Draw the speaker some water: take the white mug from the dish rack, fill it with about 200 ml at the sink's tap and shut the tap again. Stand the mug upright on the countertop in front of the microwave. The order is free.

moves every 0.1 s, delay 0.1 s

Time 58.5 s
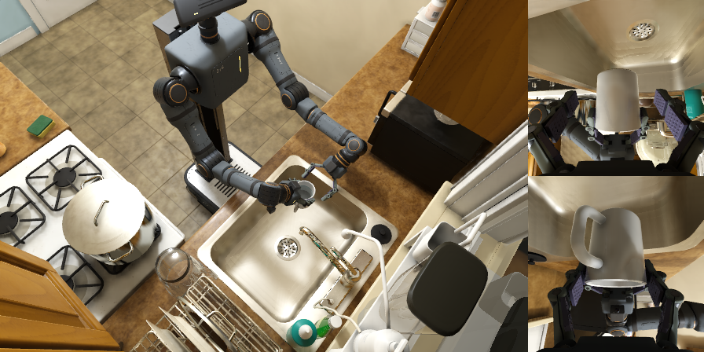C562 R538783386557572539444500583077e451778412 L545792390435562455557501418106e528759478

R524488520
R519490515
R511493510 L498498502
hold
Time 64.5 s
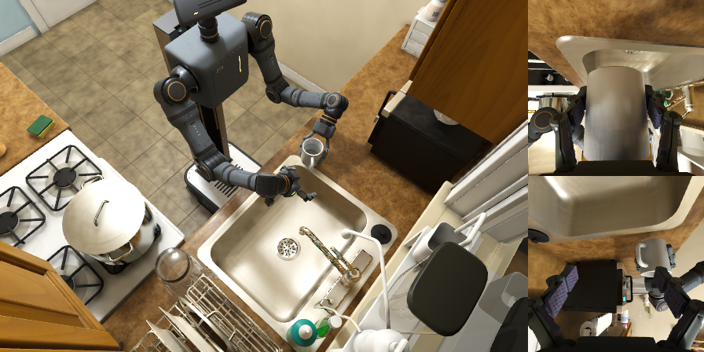C562 R533764383557572540443500582106e452771404 L546787429460562432586500449075e516789517

L536501557
L540501556500499500500
L541501554
L541501554
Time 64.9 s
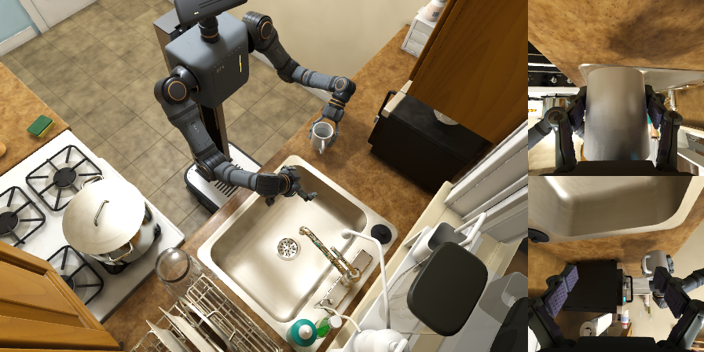C562 R534764383557572540443500582106e452771404 L559788448461561431587500451075e529782543

L540501554
L540501554
L540501553
L540501553
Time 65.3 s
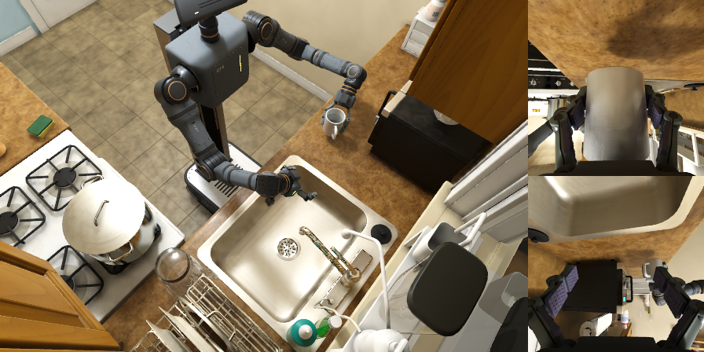C562 R533764383557572540443500582106e452771404 L574789466461561431587500451075e537768561

L540501553
L540501553
L539501552
L537501550
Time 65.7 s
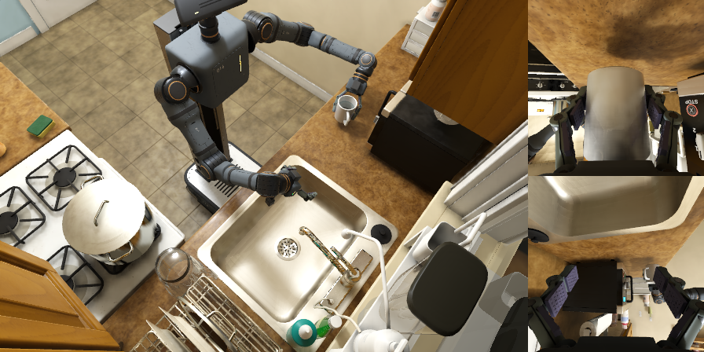C562 R534764383557572539443500582106e452771404 L588790484461561431587500451075e541758567

L534502546
L529506540
L523511532
L516518523
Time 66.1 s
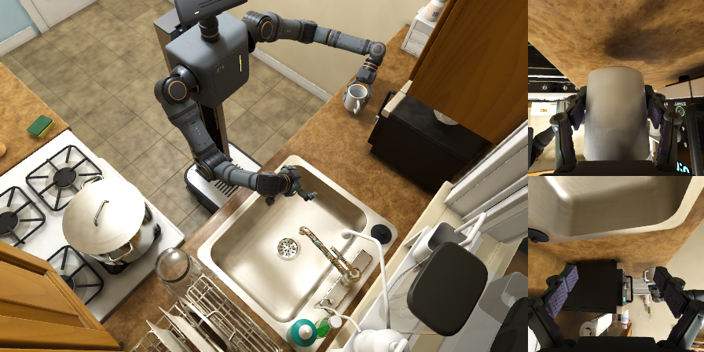C562 R534764383557572539443500582106e452771404 L600792499462561431587500451075e544756565

L510520515
L504520509
L501515505
hold
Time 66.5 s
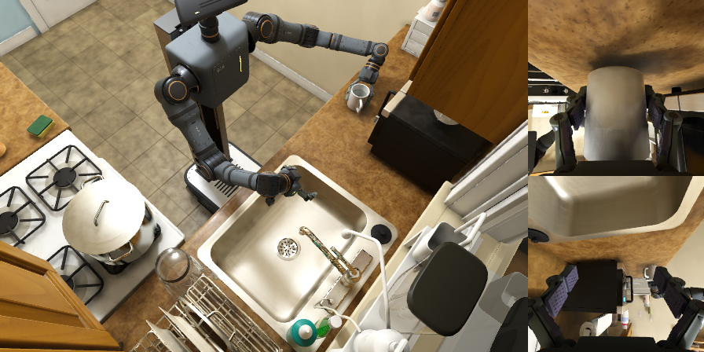C562 R534764383557572539443500582106e452771404 L603799503462561431587500451075e545758561

L498501500
hold
hold
hold
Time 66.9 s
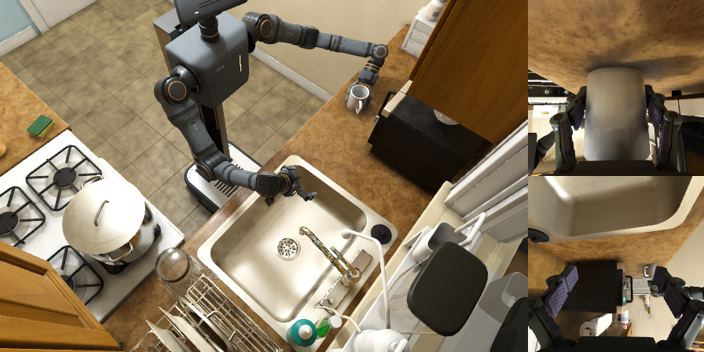C562 R533764383557572539443500582106e452771404 L603800503461561431587500451075e545759560

hold
R498499499
hold
hold
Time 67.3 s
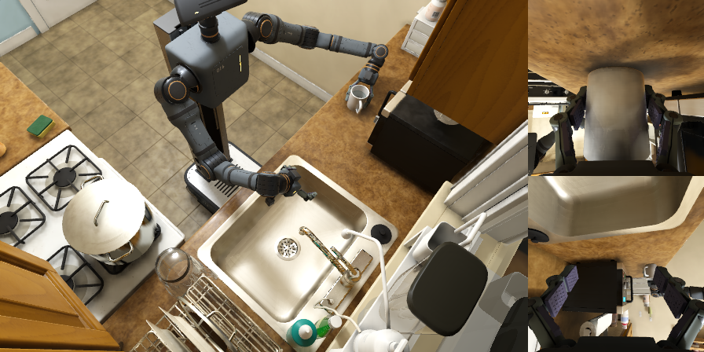C562 R533764383557572539443500582106e452771404 L603800503461561431587500451075e546759560

R498499499 L497500500500500500531
hold
hold
hold
hold
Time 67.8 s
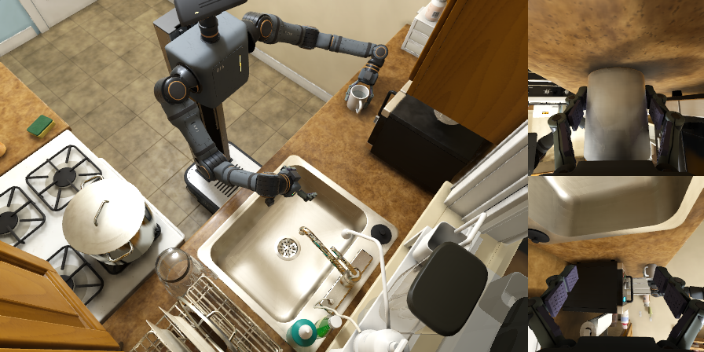C562 R533764382557572539443500582106e452771404 L603800503461561431587500451087e545759560

hold
hold
hold
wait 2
L501494504
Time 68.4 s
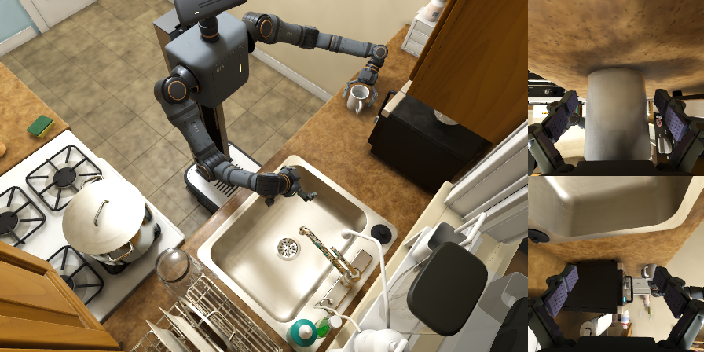C562 R533764383557572539443500582106e452771404 L603800503461561431587500451106e545759560

L506486513
L512476523
L516469531
L517467534
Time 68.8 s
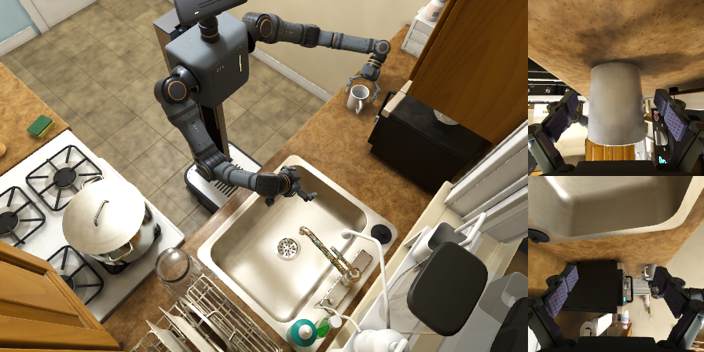C562 R533764383557572539443500582106e452771404 L607794509461561431587500451106e548755560

L515470531
L511476524
L505486513
hold
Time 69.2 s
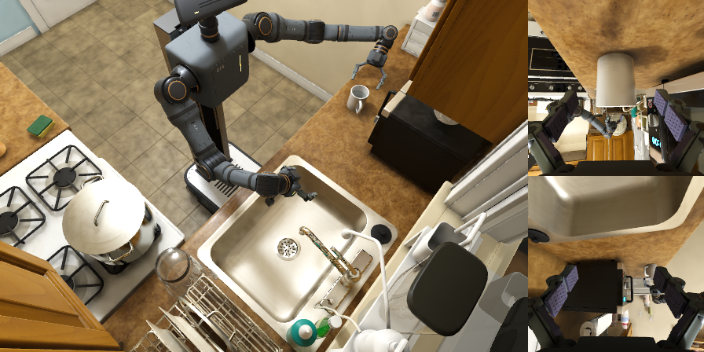C562 R533764383557572539443500582106e452771404 L612786518461561431587500451106e552749558

hold
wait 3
L497498498
hold
hold
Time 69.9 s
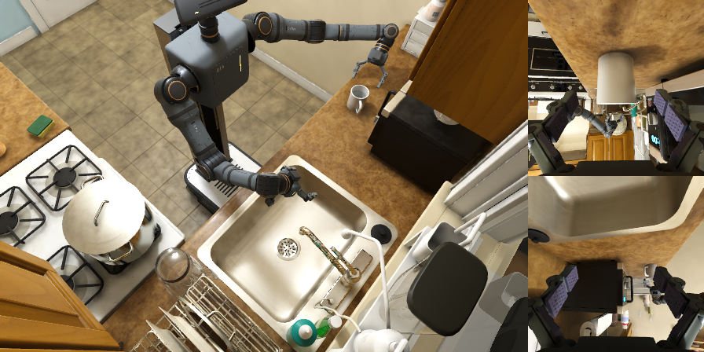C562 R533764383557572539443500582106e452771404 L612786518461561431587500451106e552749558

hold
hold
hold
hold
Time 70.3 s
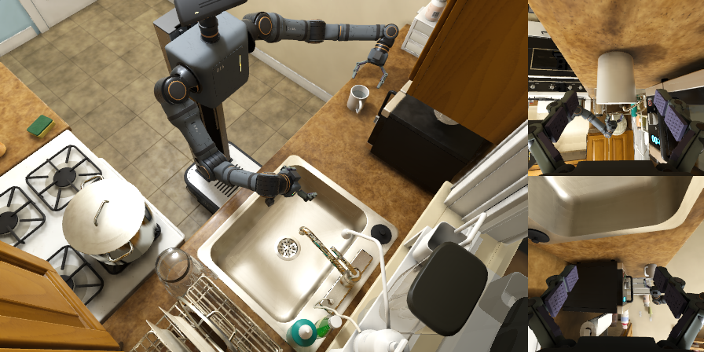C562 R533764383557572539443500582106e452771404 L612785518461561431587500451106e552749558

hold
hold
hold
hold
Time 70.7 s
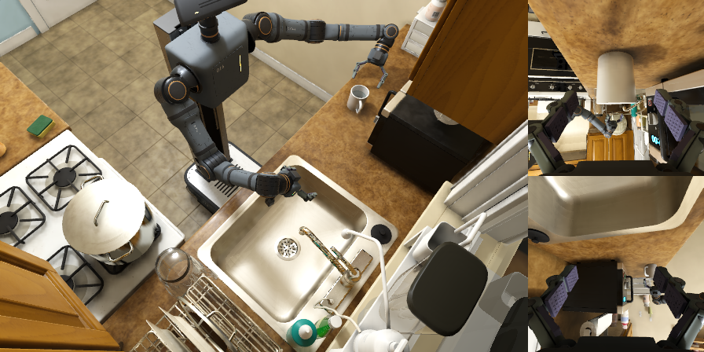C562 R533764383557572539443500582106e452771404 L612785518461561431587500451106e552749558

done
